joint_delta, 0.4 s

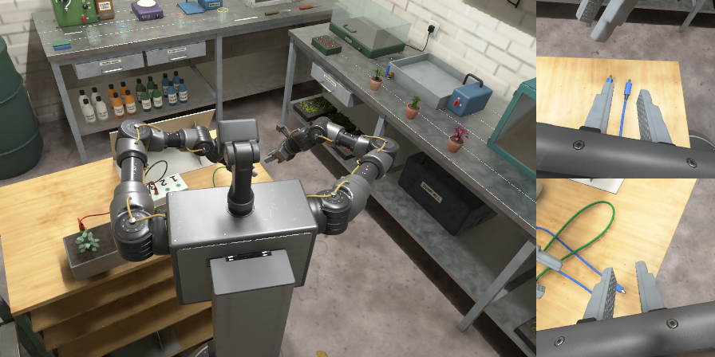R joints 80 51 -85 103 -47 -5 86, 608 -224 137, 42 51 -75, 78 -63 0, 24. L joints 93 6 -109 90 -26 -2 -91, 545 -144 133, 14 -69 -71, -99 -12 -8, 28. Torso joints 798. Base. Camera -623 134 1257, 69 -20 -69, -21 -97 7

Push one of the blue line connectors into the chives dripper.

R500501500501500500500500 L418465495404559551450500 B500500500
